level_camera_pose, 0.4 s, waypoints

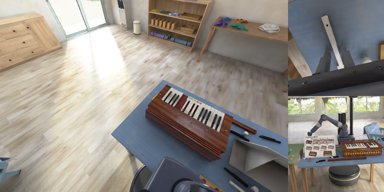R 704 755 -313, 0 100 0, -84 0 55, 28. Base. Camera 775, 0 78 63, 100 0 0
R676689172500600500416500555028 B500500500

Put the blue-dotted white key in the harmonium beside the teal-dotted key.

R676689172500600500416500555000
